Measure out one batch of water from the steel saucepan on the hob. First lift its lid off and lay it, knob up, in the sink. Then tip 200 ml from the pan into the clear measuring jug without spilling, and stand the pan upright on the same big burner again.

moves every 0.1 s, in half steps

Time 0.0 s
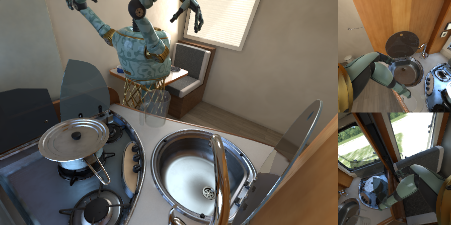C533 R407508456557552436418528450081t513490603i518589604m503590605e371515526 L512511418464579451412488546081t513510603i518411604m503411605e465506444

R502500502 L502500502
Lm500501500
Li498500500m500516499
Li496500500m500537488
Li496500500m501548468
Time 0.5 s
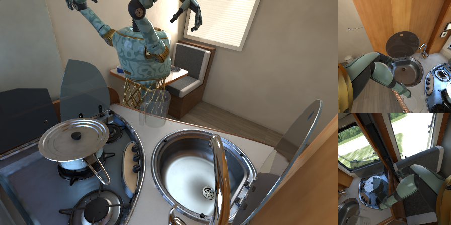C533 R407508456557552436418528450081t513490603i518589604m503590605e371515526 L512511418464579451412488546074t513510603i515411604m503436600e465506444

Li497500500m502537463
Lm502518471
Lm501505487
Lm500502494
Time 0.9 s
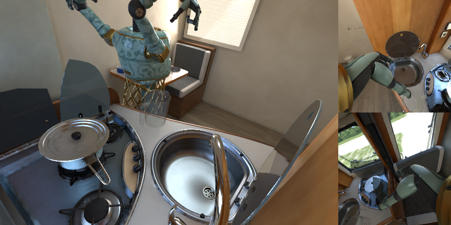C533 R407508456557552436418528450081t513490603i518589604m503590605e371515526 L512511418464579451412488546061t513510603i513411604m505464566e465506444

Lm500500496
hold
L504502496500504498500
L505504487501510494500
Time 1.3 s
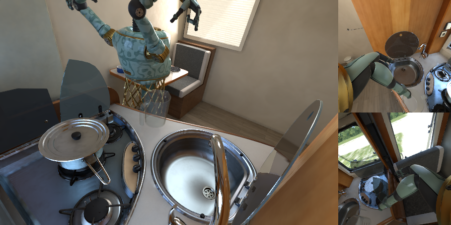C533 R407508456557552436418528450081t513490603i518589604m503590605e371515526 L512511417464580452413489548061t513511603i513411604m505463563e466506444

L506508477501516492500
L507510469501524488500
L508514459500530484500
L507518449498534482500
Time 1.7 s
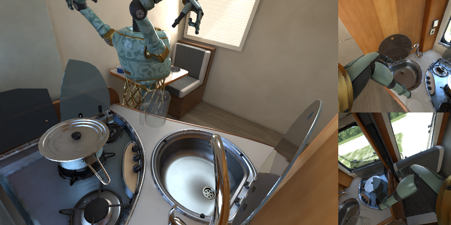C533 R406508456557552436418528450081t513490603i518589604m503590605e371515526 L513514411464583458421496561061t513511603i513411604m505463563e467506442

L504522441496540480500e507502491
L501526434494544479500e509500491
L496530426489548477500e511502487
L491534420485550475500e510504485
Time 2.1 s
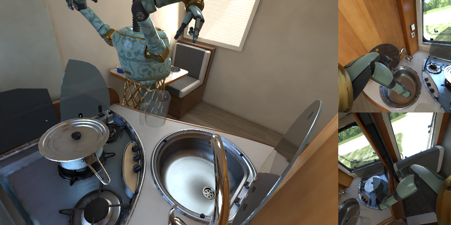C533 R407508456557552436418528450081t513490603i518589604m503590605e371514526 L512520394465588467450513586061t513511603i513411604m505463563e470507440

L485538415481550476500e512506483
L476542412476550479500e512508483
L466546411470548479500e512508483
L458546410466544482500e512508483
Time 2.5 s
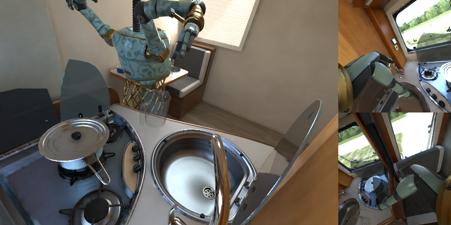C533 R407508455557552436418528450081t513490603i518589604m503590605e371515526 L506530374467587463488535593061t513511603i513411604m505463563e473508436

L452548413464538486500e514508480
L445548417462530488500e512510481
L439548424461522490500e510510483
L434548433463516494500e512510483
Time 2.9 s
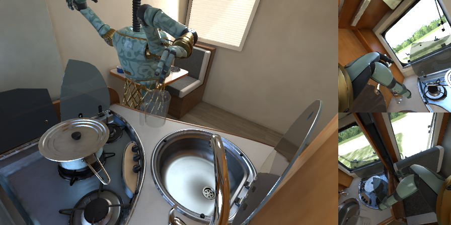C533 R407508455556552436418528450081t513490603i518589604m503590605e371514526 L493541355465577447511559580061t513511603i513411604m505463563e476510432

L429548441468508497500e512510485
L426548450474502501500e512512485
L421548460480496502500e510512485
L418550471488494503500e511510487
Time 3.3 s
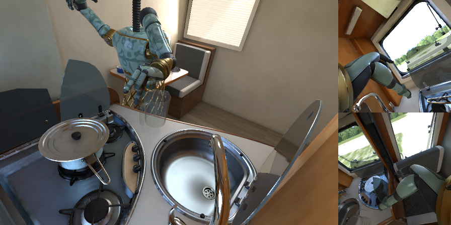C533 R407508455556552436418528450081t513490603i518589604m503590605e371515526 L477551343464567435511573568061t513511603i513411604m505463563e479511429

L418550483496492504500e513510487
L419546495503490510500e515510486
L424538502508490515500e520510484
L436528507510486521500e528512483
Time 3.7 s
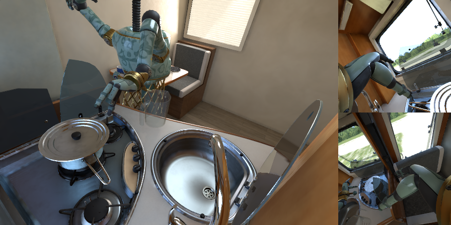C533 R407508455556552436418528450081t513490603i518589604m503590605e371514526 L459561341463565434499571570061t513511603i513411604m505463563e482513426

L454520507515480529500e536516482
L471514507518478532500e540518482
L485512510521476530500e540518482
L495512513525476527500e538520484
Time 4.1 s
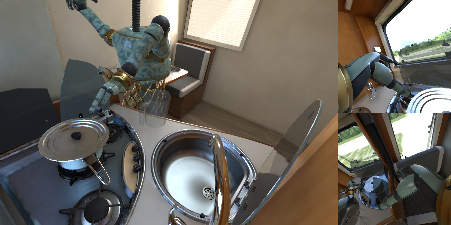C533 R407508455557552436418528450081t513490603i518589604m503590605e371514526 L453564343460566437470556577061t513511603i513411604m505463563e491516423

L498510516527478527500e537520486
L496510521529482525500e533520488
L493510525533488523500e529518491
L491506527530492519500e527518493
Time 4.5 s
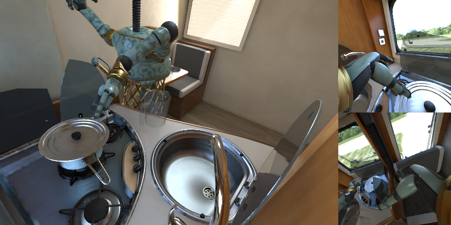C533 R407508455557552436418528450081t513490603i518589604m503590605e371514526 L452567347455572447452530583061t513511603i513411604m505463563e499519421

L489500527528496517500e524516495
L487500528526500517500e520514496
L487496526522504516500e516512496
L488494523517504512500e514510497
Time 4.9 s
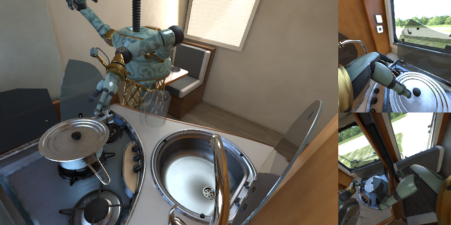C533 R407508455557552436418528450081t513490603i518589604m503590605e371514526 L449566353446574461450509586061t513511603i513411604m505463563e505522421

L490494519515504508500e510510497
L494496517511504507500
L495496513507502505500
hold
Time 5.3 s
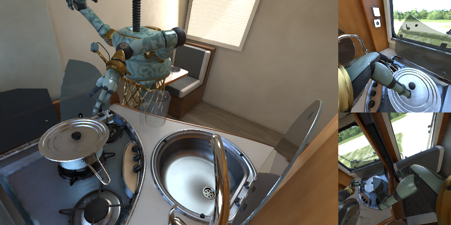C533 R407508455557552436418528450081t513490603i518589604m503590605e371514526 L447565355442575468452500588061t513511603i513411604m505463563e507523421

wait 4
L501498506
hold
hold
L500500504
hold
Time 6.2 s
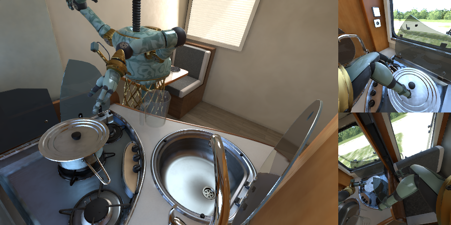C533 R407508455557552436418528450081t513490603i518589604m503590605e371514526 L447565356442575468452500588061t513511603i513411604m505463563e508523421

L498502502t500496501i500504501
L492516499t500488501i500511501
L481534492502502498500t500489501i500512501
L470554485503502494500t500487500i500513500
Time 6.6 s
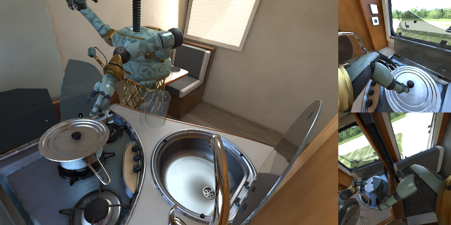C533 R407508456556552436418528450081t513490603i518589604m503590605e371514526 L444571354442576469452500588045t513500605i513422605m505463563e505524419

L462570480503500494500t500494500i500501500
L462572482501500494500t500490500i500511500m500500499
L466566486502500496500t500496500i500504500
L477554490t500490500i500511500
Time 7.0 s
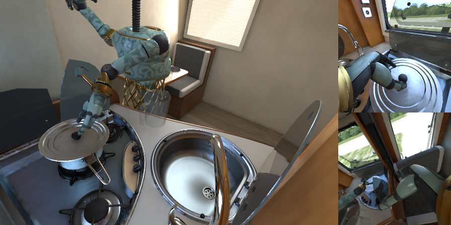C533 R406508455556552436418528450081t513490603i518589604m503590605e371514526 L436586349446579471452500588032t513491605i513431605m505463562e492531415

L487542495t501477496i501521496m500500497
L492534499t500501500i500499500m500500501
L494528501t500506500m500500501
L496516500t499513501i499486501
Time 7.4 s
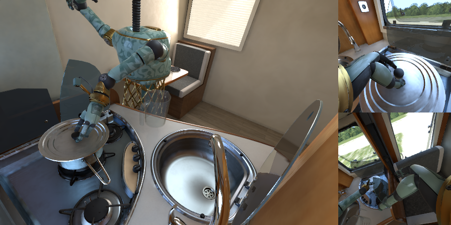C533 R407508456556552436418528450081t513490603i518589604m503590605e371514527 L434593348445578470452500588026t514487604i513434605m505463562e487536413

Li500494500
Lt499504500i499497500
L502504504
Lt498503500
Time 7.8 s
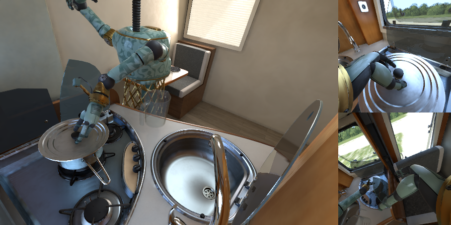C533 R407508456557552436418528450081t513490603i518589604m503590605e371514526 L434593348445578470453500588031t514491604i513430605m505463562e487536413

Lt498503500i499499500
Lt498496500i499504500
Lt499495500i500505500
L502504502
Lt499495500i500505500
Lt499496500i500505500
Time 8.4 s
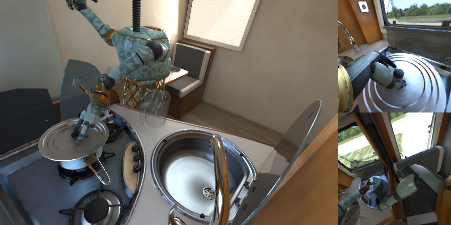C533 R407508456557552436418528450081t513490603i518589604m503590605e371515526 L434593348445578470452500588026t514487605i513434605m505463562e487536413

Lt499496500
Lt499496500i500505500
Lt498496500i499505500
Lt498496500
Lt498495500i499505500
Lt499500500i500506500
